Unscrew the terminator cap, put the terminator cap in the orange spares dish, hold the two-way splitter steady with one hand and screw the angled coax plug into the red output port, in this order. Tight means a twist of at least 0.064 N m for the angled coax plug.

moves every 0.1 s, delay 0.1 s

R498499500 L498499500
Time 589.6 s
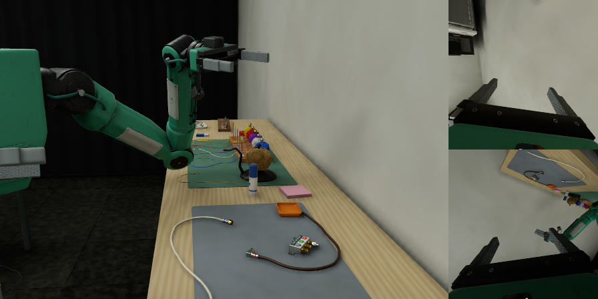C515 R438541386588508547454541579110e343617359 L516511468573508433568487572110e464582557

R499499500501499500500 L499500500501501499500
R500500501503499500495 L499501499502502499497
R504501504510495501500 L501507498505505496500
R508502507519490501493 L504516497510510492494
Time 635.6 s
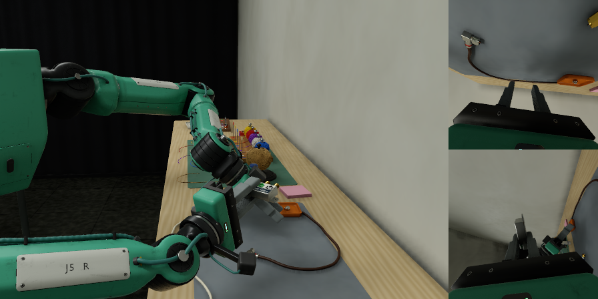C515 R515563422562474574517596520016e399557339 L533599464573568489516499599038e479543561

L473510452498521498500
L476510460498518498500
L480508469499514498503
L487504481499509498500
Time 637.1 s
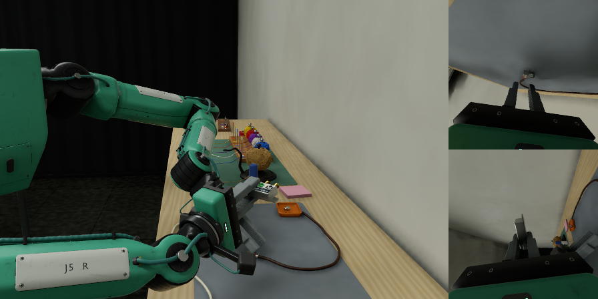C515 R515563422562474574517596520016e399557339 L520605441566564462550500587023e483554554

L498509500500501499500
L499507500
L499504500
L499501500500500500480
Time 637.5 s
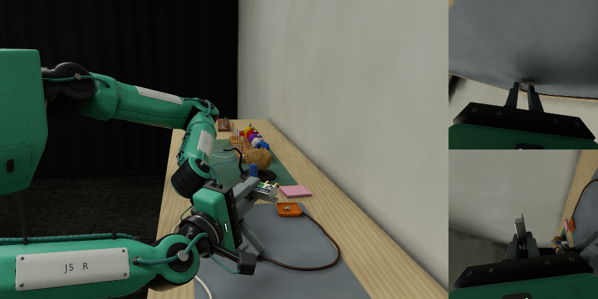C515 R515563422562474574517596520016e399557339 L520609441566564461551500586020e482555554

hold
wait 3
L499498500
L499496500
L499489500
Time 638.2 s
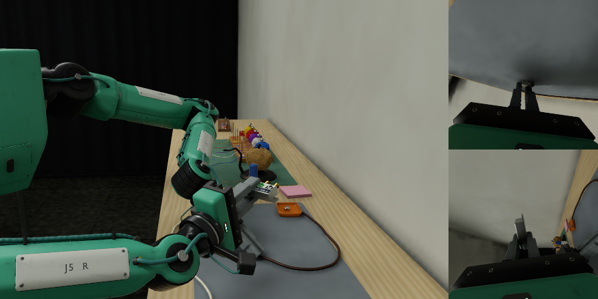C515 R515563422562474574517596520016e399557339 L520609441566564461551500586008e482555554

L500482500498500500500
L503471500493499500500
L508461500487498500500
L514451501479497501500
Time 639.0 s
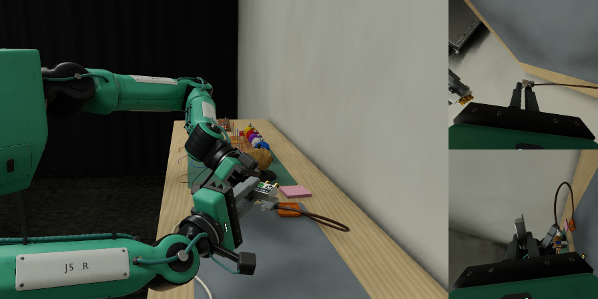C515 R515563422562474574517596520016e399557339 L528579442568546442543539582008e478537564

R500498501 L514450506465492509500
R502497504 L512455506464491513500
R504496508 L510461506464491516500
R506495511 L508468505463491519500
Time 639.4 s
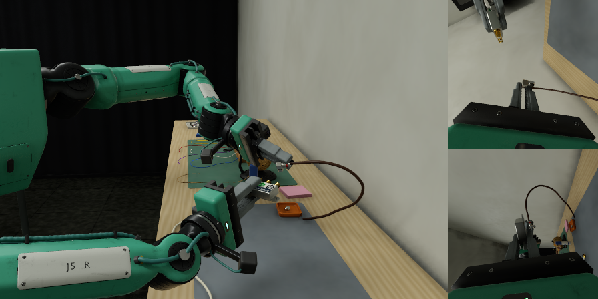C515 R516562422562474574517596520016e400557340 L535558445570523433524581554008e473526570

R507495511 L505475504462490521500
R508495511 L503484503461489524500
R508494512 L501493502462490527500
R509494512 L500502501463491530500
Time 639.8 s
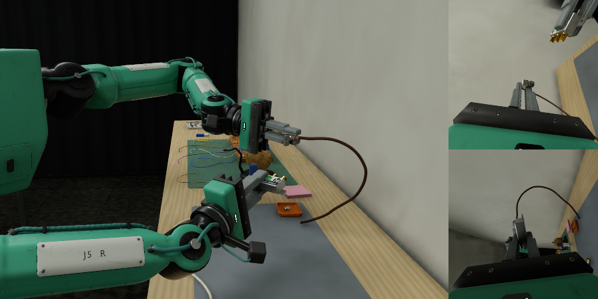C515 R520561428562474574517596520016e405556346 L539547446577509436484599494008e472526570

R508494512 L498509500464491532500
R508494512 L496516499465491534500
R508494512 L495521498468492534500
R507495511 L495521497473494531500
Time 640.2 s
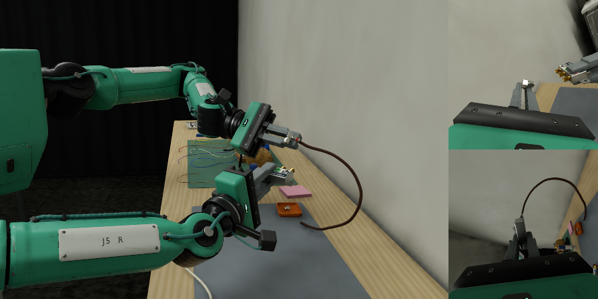C515 R524559432562474574517596520016e408555350 L539551447580513441450570449008e474529569

R505496508 L495517498479495525500
R502496505 L496510499488497516500
R500497502 L497504499494499507500
L498500499498500502500
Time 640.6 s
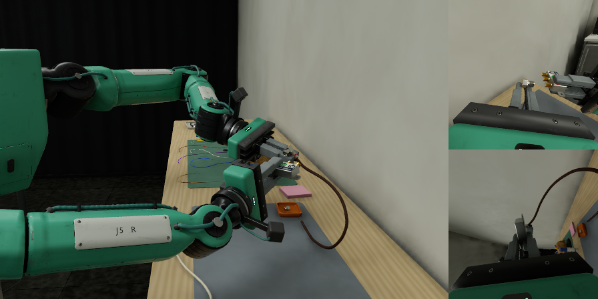C515 R527557436562474574517596520016e410554354 L537559446577525441436527428008e475531568

hold
L499499500500500500500
hold
hold
R498497500500499500500 L498497500
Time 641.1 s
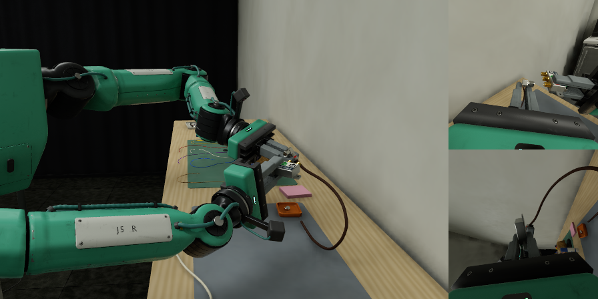C515 R527557436562474574517596520016e410554354 L537559446577525441436526428008e475531568

R498493501 L497493500500499500500
R497483501499499500500 L496484501499499501500
R496473502498499501500 L496475501499498502500
R495464502498498501500 L495466501498497502500
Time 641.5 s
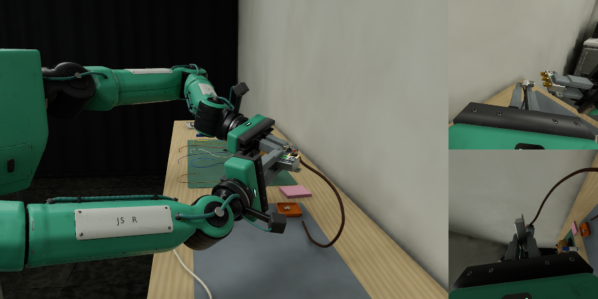C515 R527553437561475575516597519016e411551354 L537555446577526442437524427008e475530568

R494459503498498501500 L494461501498497503500
R494457503498498501500 L494459501498497503500
R494457503498498501500 L494460501497497502500
R495462503498498501500 L495464501497498502500
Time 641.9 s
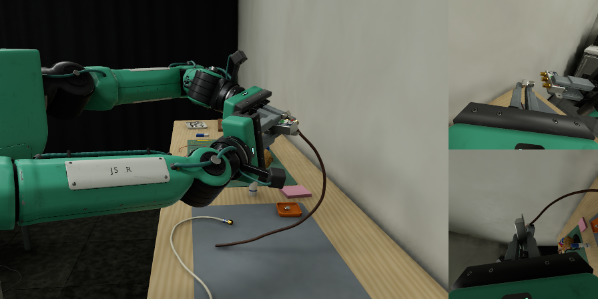C515 R525534438559479578513598516016e411534349 L535537446579527445440519422008e475529568

R496469502498498501500 L495471500498498502500
R497480501 L497481500
R498490500 L498491500
R498496500 L499496500
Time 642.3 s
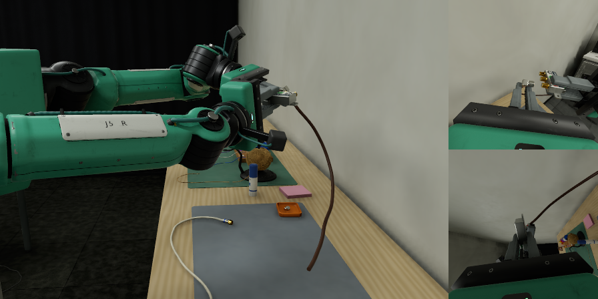C515 R524525439558482580512598514016e411526349 L534528446579528446441516421008e476530566

hold
hold
hold
hold
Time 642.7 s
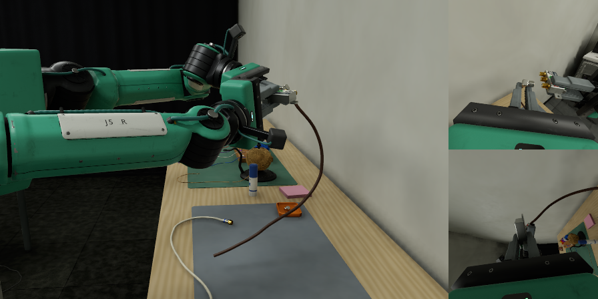C515 R524525439558481579512598514016e411526349 L534528446579528446441516421008e476530566

hold
hold
hold
hold
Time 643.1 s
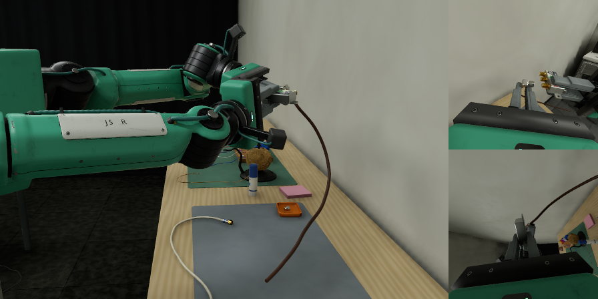C515 R524525439558481579512598514016e411526349 L534528446579528446441516421008e476530566

hold
hold
hold
hold
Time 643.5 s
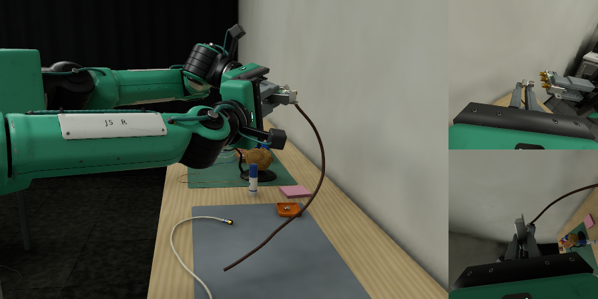C515 R524525439558481579512598514016e411526349 L534528446579528446441516421008e476530566

hold
hold
hold
hold
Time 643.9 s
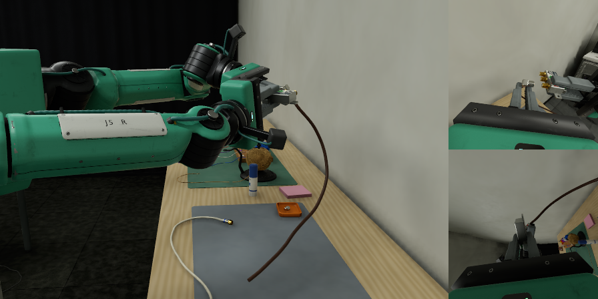C515 R524525439558481579512598514016e411526349 L534528446579528446441516421008e476530566

hold
hold
hold
hold
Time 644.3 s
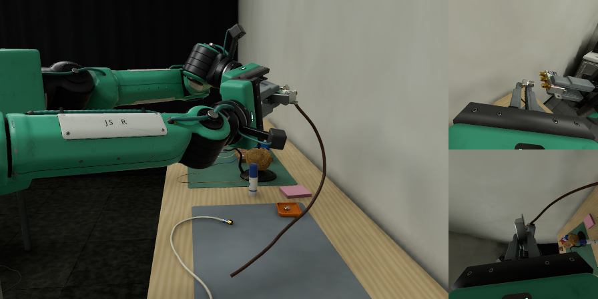C515 R524525439558481579512598514016e411526349 L534528446579528446441516421008e476530566

hold
hold
hold
hold
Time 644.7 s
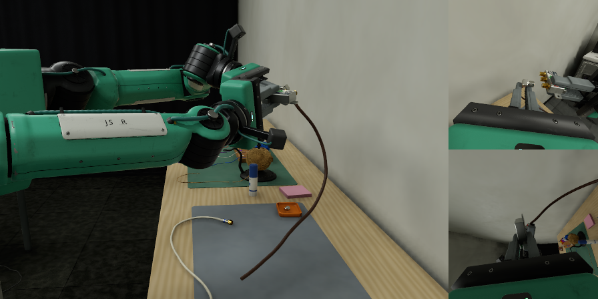C515 R524525439558481579512598514016e411526349 L534528446579528446441516421008e476530566

hold
hold
hold
hold
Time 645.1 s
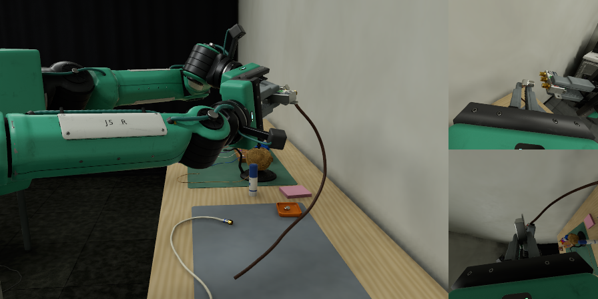C515 R524525439558481579512598514016e411526349 L534528446579528446441516421008e476530566

hold
hold
hold
hold
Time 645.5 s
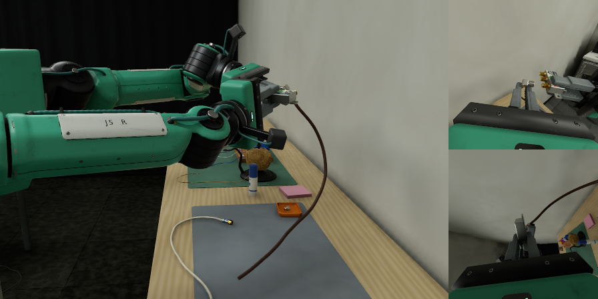C515 R524525439558481579512598514016e411526349 L534528446579528446441516421008e476530566

hold
hold
hold
hold
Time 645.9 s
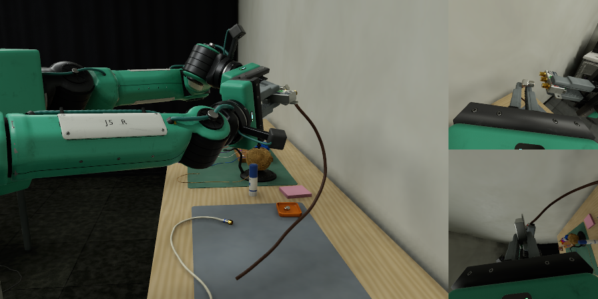C515 R524525439558481579512598514016e411526349 L534528446579528446441516421008e476530566

hold
hold
hold
hold
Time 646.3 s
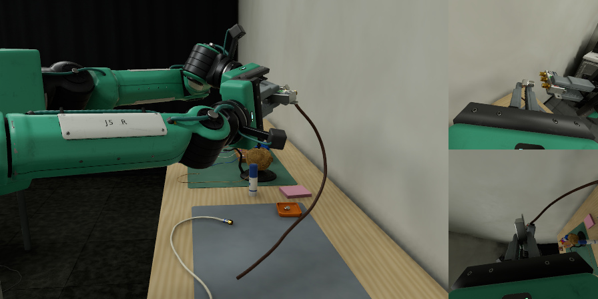C515 R524525439558481579512598514016e411526349 L534528446579528446441516421008e476530566

hold
L497498499
L496498497
L495499495499499500500
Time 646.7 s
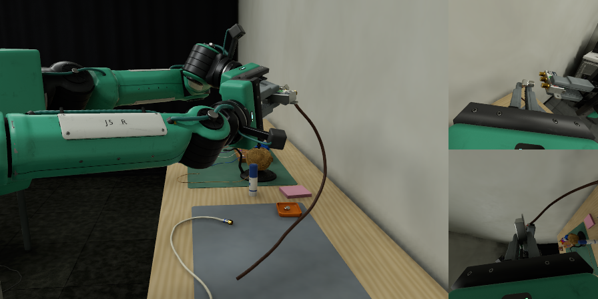C515 R524525439558481579512598514016e411526349 L534528446579528446441516421008e477531566

L494499494e507507493
L494499495e505504495
L495498497500499500500e505503494
hold
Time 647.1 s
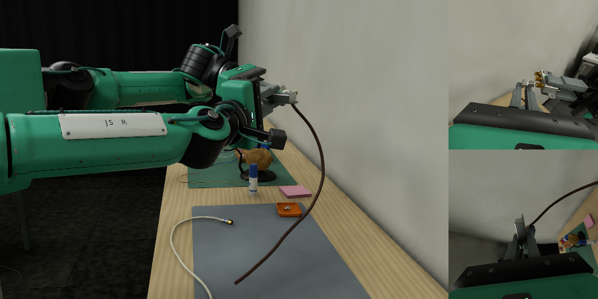C515 R524525439558481579512598514016e411526349 L532528444580528447442515420008e479532564

L498499499
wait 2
L498498499
hold
L497499498
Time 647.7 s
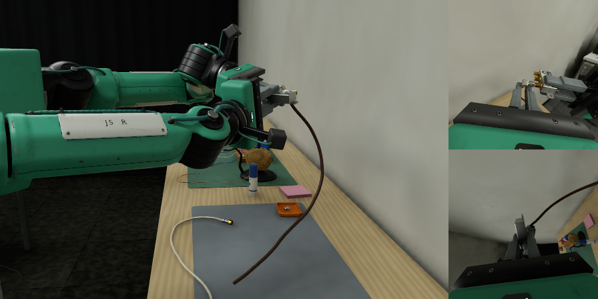C515 R524525439558481579512598514016e411526349 L532528444580528447442515420008e480533563

L497499498
L497499498
L497499498
L497499497
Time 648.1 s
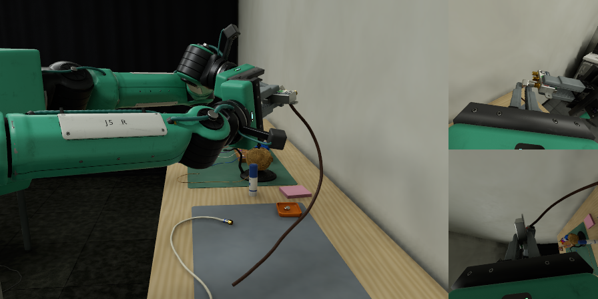C515 R524525439558481579512598514016e411526349 L531528443580528447442516420008e480534562

L496499497
L497499498500501500500
hold
L497499499
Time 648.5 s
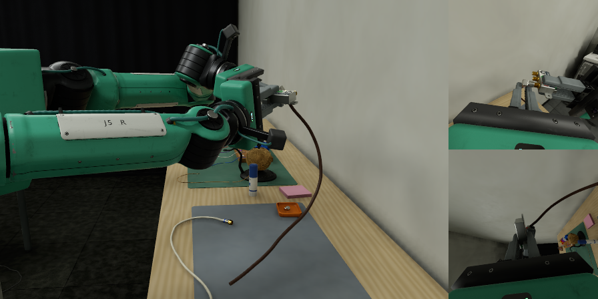C515 R524525438558481579512598514016e411526348 L531528442580528448442516420008e481534561

hold
hold
L497499499
L498499500
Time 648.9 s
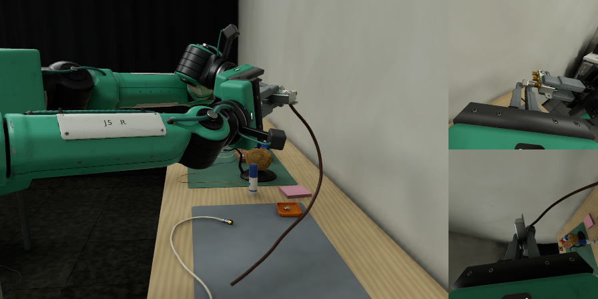C515 R524525438558481579512598514016e411526348 L531528443580528447442516420008e481534562

L499498501
L499498501
R498498500500499500500 L499498501
hold
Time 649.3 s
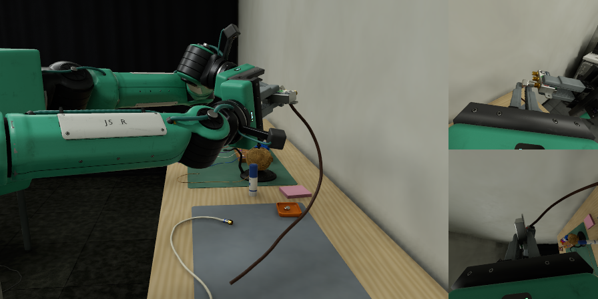C515 R524525439558482579512598514016e411526349 L531528443580528447442516420008e480534562

hold
hold
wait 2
L498499499500500500510
L498499499500500500508
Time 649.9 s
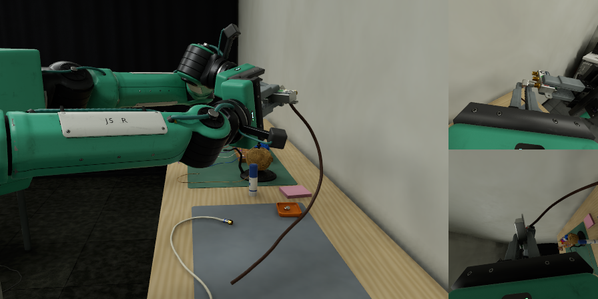C515 R525525439558482580511598514016e411525349 L532528443580528447442515420008e480533562

hold
R498499500
hold
L497498501
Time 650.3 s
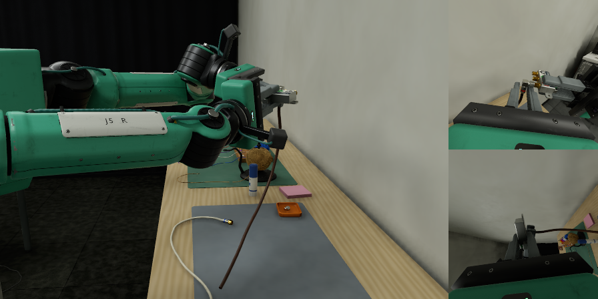C515 R524525439557482580511598514016e411525349 L531528443580528447442515420016e480534562

L495498502
L490496505
L486494508499500501500
L485492511499498507500
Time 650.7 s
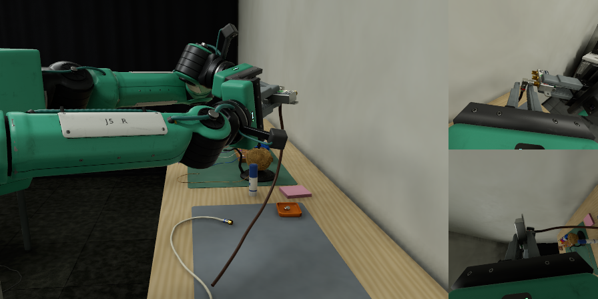C515 R524525439557482580511598514016e411525349 L529527445580528447442515420016e478531565

L487490513498495515503
L494489512496492526500
L499489510494490536504
L501489508493489542500
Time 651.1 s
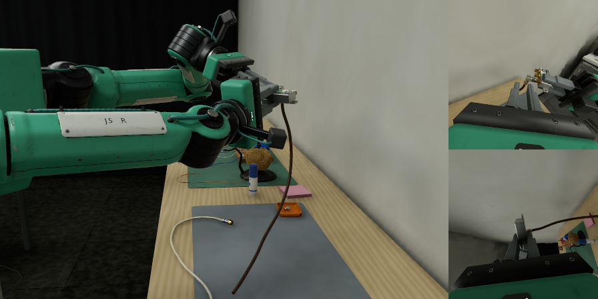C515 R524525439557482580512598514016e411525349 L525524449576544451446499416016e479531563

L502489507492490544506
L502490506491491546500
L502491505490492545503
L502494502488494545500e513504477
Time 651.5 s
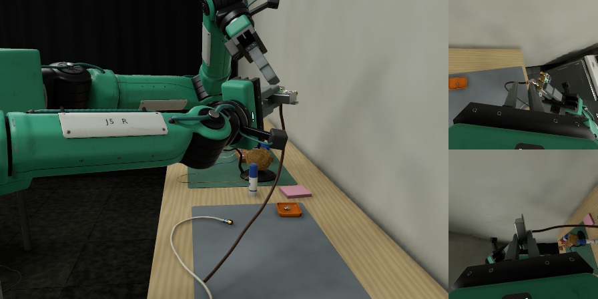C515 R524525439557482580511598514016e411525349 L527520453541578453474461412022e490536548

L502497499487496545500e509506483
L502500496485499546500
L503501493483500546503
L503504491480502545500
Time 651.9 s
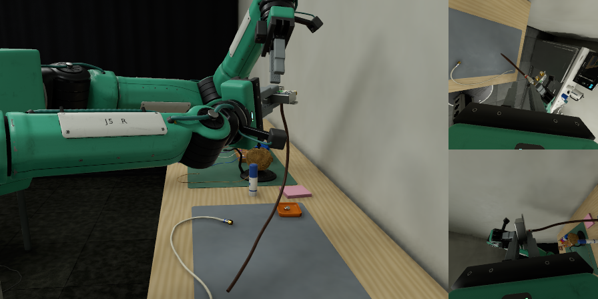C515 R524525439557482580511598514016e411525349 L529519453488578439515441421025e494538540

L502505489478503542500
L502506490479503535500
L502505491482503528500
L500503494489502517500
